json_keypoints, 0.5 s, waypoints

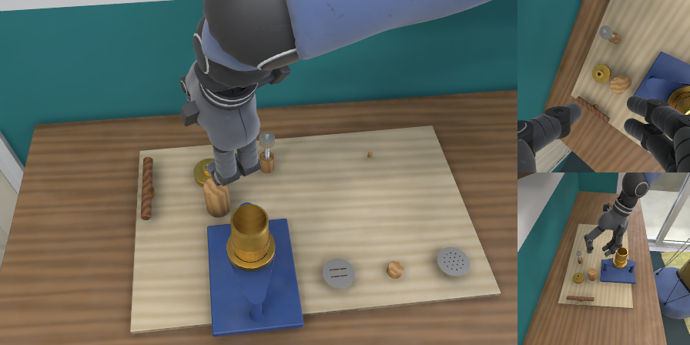R 850 -52 1023, 40 0 -92, -92 -4 -40, 53, tips 0 -39 177, 15 38 178, -15 37 178. Camera 424 88 1551, 53 -26 -81, -46 -89 -1
{"arm": {"points": [802.6, -52.2, 1132.8, 884.0, -50.3, 1037.3, 816.7, -53.2, 1008.1], "thumb": [0.0, -38.6, 177.1], "index": [15.2, 37.5, 178.4], "middle": [-15.2, 37.1, 178.4]}}

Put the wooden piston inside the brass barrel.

{"arm": {"points": [817.5, -53.1, 1064.4, 888.1, -19.7, 966.2, 857.0, -84.0, 949.4], "thumb": [0.0, -38.7, 177.1], "index": [15.2, 37.5, 178.5], "middle": [-15.2, 37.0, 178.5]}}
